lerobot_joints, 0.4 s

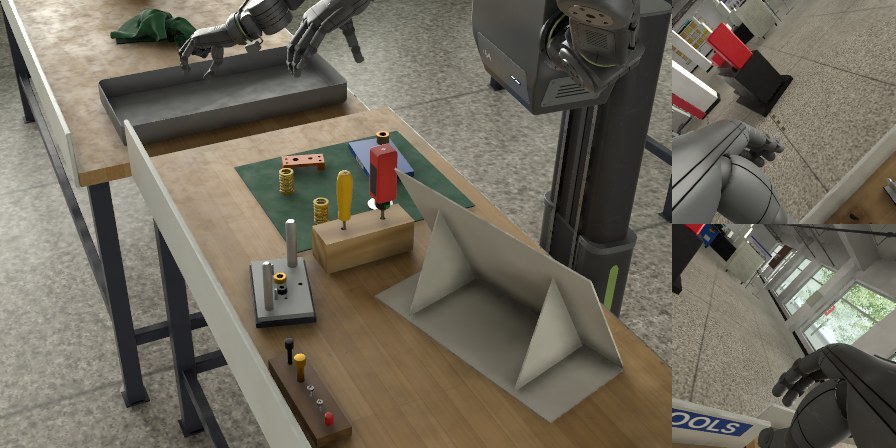R joints 97 64 -113 103 26 -59 90, 615 -374 287, 33 -17 -93, 86 -35 37, 29, tips 12 19 105, 20 60 106, 5 59 106, -8 34 56, -17 33 50. L joints 148 43 -123 108 99 -68 59, 507 169 526, 0 0 -100, -100 0 0, 81, tips 13 10 103, 18 -89 104, 3 -90 105, -11 -90 102, -24 -88 86. Torso joints 897. Base. Camera 873 1370 1093, -25 -79 -56, -95 31 -1
{"right_j1.pos": 97.0, "right_j2.pos": 63.6, "right_j3.pos": -112.9, "right_j4.pos": 103.0, "right_j5.pos": 26.0, "right_j6.pos": -58.5, "right_j7.pos": 89.5, "right_grip.pos": 36, "right_thumb_x.pos": 12.2, "right_thumb_y.pos": 18.6, "right_thumb_z.pos": 104.7, "right_index_x.pos": 19.7, "right_index_y.pos": 60.2, "right_index_z.pos": 105.7, "right_middle_x.pos": 5.4, "right_middle_y.pos": 59.5, "right_middle_z.pos": 105.6, "right_ring_x.pos": -8.0, "right_ring_y.pos": 33.9, "right_ring_z.pos": 55.6, "right_little_x.pos": -17.5, "right_little_y.pos": 32.9, "right_little_z.pos": 49.8, "left_j1.pos": 147.8, "left_j2.pos": 42.9, "left_j3.pos": -123.1, "left_j4.pos": 108.4, "left_j5.pos": 99.3, "left_j6.pos": -68.0, "left_j7.pos": 59.3, "left_grip.pos": 100, "left_thumb_x.pos": 12.6, "left_thumb_y.pos": 10.3, "left_thumb_z.pos": 103.3, "left_index_x.pos": 17.7, "left_index_y.pos": -89.0, "left_index_z.pos": 104.3, "left_middle_x.pos": 3.3, "left_middle_y.pos": -89.5, "left_middle_z.pos": 105.2, "left_ring_x.pos": -10.5, "left_ring_y.pos": -90.1, "left_ring_z.pos": 102.1, "left_little_x.pos": -23.7, "left_little_y.pos": -87.9, "left_little_z.pos": 85.7, "t1.pos": 896.7, "forward.pos": 0.0, "left.pos": 0.0, "turn_left.pos": 0.0}

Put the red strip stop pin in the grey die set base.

{"right_j1.pos": 97.3, "right_j2.pos": 84.0, "right_j3.pos": -112.0, "right_j4.pos": 116.9, "right_j5.pos": 18.2, "right_j6.pos": -56.3, "right_j7.pos": 88.1, "right_grip.pos": 36, "right_thumb_x.pos": 12.3, "right_thumb_y.pos": 18.8, "right_thumb_z.pos": 104.8, "right_index_x.pos": 19.6, "right_index_y.pos": 60.2, "right_index_z.pos": 105.8, "right_middle_x.pos": 5.4, "right_middle_y.pos": 59.5, "right_middle_z.pos": 105.5, "right_ring_x.pos": -8.0, "right_ring_y.pos": 34.0, "right_ring_z.pos": 54.7, "right_little_x.pos": -17.3, "right_little_y.pos": 32.9, "right_little_z.pos": 49.9, "left_j1.pos": 147.6, "left_j2.pos": 42.9, "left_j3.pos": -123.3, "left_j4.pos": 108.5, "left_j5.pos": 99.0, "left_j6.pos": -67.7, "left_j7.pos": 59.5, "left_grip.pos": 100, "left_thumb_x.pos": 12.6, "left_thumb_y.pos": 10.3, "left_thumb_z.pos": 103.3, "left_index_x.pos": 17.7, "left_index_y.pos": -89.0, "left_index_z.pos": 104.3, "left_middle_x.pos": 3.3, "left_middle_y.pos": -89.5, "left_middle_z.pos": 105.2, "left_ring_x.pos": -10.5, "left_ring_y.pos": -90.1, "left_ring_z.pos": 102.1, "left_little_x.pos": -23.7, "left_little_y.pos": -87.9, "left_little_z.pos": 85.7, "t1.pos": 898.3, "forward.pos": 0.0, "left.pos": 0.0, "turn_left.pos": 0.0}
